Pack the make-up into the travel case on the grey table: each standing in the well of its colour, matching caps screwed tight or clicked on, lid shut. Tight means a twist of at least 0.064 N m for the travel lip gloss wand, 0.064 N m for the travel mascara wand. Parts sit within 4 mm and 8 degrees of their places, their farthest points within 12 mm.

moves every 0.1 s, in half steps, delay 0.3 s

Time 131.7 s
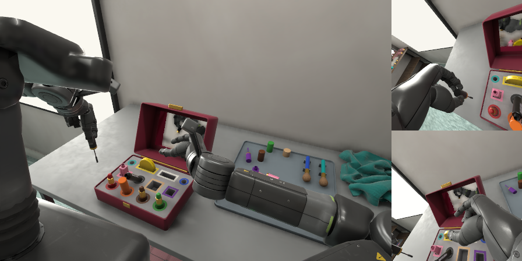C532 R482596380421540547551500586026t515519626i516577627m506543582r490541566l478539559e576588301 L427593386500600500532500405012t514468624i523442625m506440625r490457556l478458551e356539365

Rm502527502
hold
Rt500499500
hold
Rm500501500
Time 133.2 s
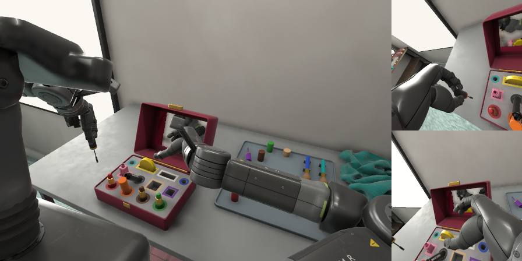C532 R479597383426554540539486591062t515504625i523580625m506583625r490541566l478539559e575584305 L427593386500600500532500405012t514468624i523442625m506440625r490457556l478458551e356539365

R481500513508484468500t500511500i500497500m500496500e483466525
R481502513508484468500t500503500i500499500m500499500
R478502509508482468500t500503499i500496499m500496499r500500499
R478502505508482466500t500502500i500499500m500499500r500499500
R480500501508484468500t500505500
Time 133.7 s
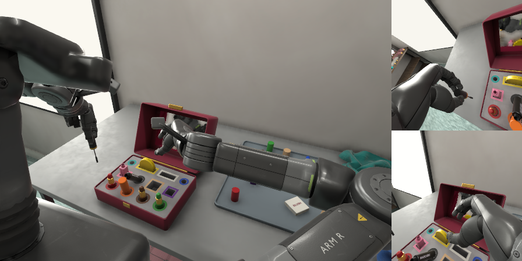C532 R475599387440572534518470594036t515519625i523570625m506570625r490541566l478539559e571575311 L427593386500600500532500405012t514468624i523442625m506440625r490457556l478458551e356539365

R478500497508484468500t500501500r500500501
R476502493508482468500t500504499i500498499m500498499r500501500l501500500
R476502491508482466500t500502500i501500500m500501500e473458519
R475504487508482466500m500501500e471454518
R473502483508482468500
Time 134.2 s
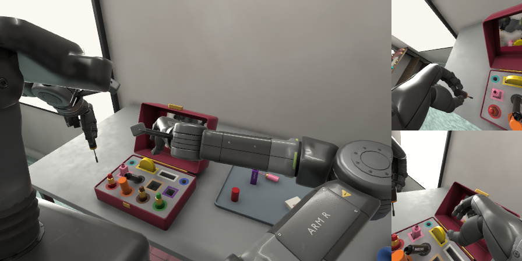C532 R470600388458585532493462592031t515522624i523569625m506569625r490540566l478539559e565566317 L427593386500600500532500405012t514468624i523442625m506440625r490457556l478458551e356539365

R471504479508482468500i500501500
R471502475508484468500
R470504471508484468500
R470504467508482468500
R470504466508482468500e455454512
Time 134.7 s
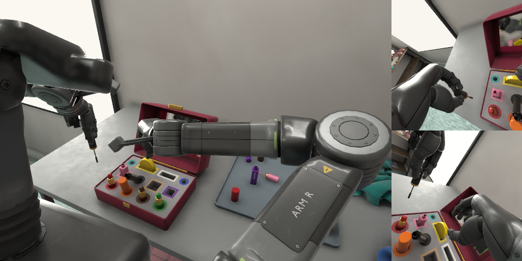C532 R464602385480592534466461586030t515525624i524569625m506569625r490541566l479539559e558556322 L427593386500600500532500405012t514468624i523442625m506440625r490457556l478458551e356540365

R468504464508482466500
R468504462508482466500
R468506462508482468500
R470506466508484468500 Lt502490498
R472506465508484468500
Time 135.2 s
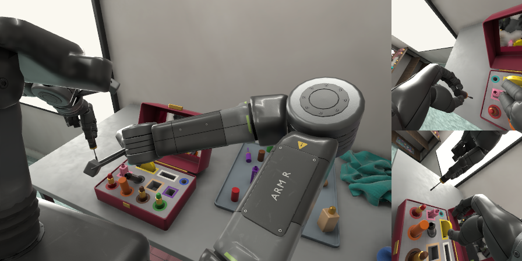C532 R457603377502592539443469576030t515525624i524569625m506569625r490541566l479539559e546545326 L427593386501600500532500405012t514468624i523442625m506440625r490457556l478458551e356539365

R474506467507484472500
R479506473505488478500e452472502
R487510485503492484500e464482504
R498516498e482500509
R504516504502498498500
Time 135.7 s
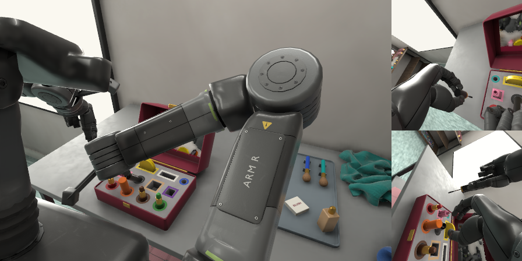C532 R450605369520586547426482564030t515525624i524569625m506569625r490541566l479539559e532535329 L427593386501600500532500405012t515468625i523442625m506440625r490457556l478458551e356539365

hold
hold
R500498498500500500500
Lt500489497
hold
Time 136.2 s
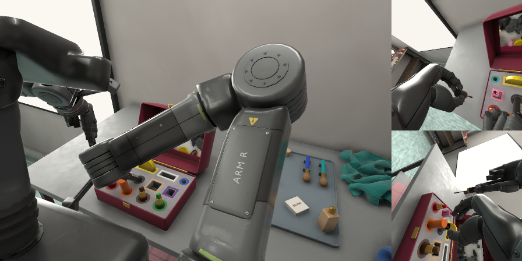C532 R449609369524584549423486562030t515525624i524569625m506569625r490541566l479539559e527534330 L427593387500600500532500405012t515468625i523442625m506440625r490457556l478458551e356539365

R504508504
R507520512
R509526516
R509526516
R509524512
